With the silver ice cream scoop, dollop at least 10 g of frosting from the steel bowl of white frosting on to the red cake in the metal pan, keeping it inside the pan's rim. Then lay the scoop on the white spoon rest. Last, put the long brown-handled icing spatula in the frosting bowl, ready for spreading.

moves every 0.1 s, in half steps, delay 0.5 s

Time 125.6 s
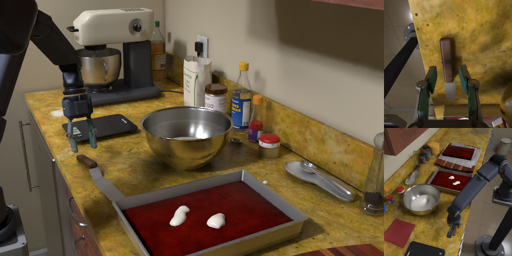C522 R425625528513597480585500553042e410529477

R509534497
R507538496
R506532494
R504522496
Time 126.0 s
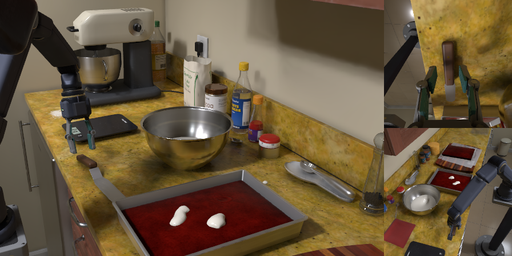C522 R425627529513597479584500554042e411531478

hold
hold
R500500500
hold
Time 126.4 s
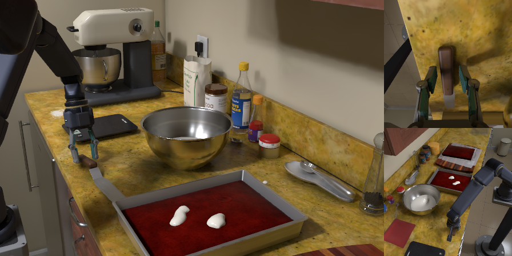C522 R426634528513597479584500554042e412534480

R500500500500500500460
R500500500500500500460
R500500500500500500460
hold
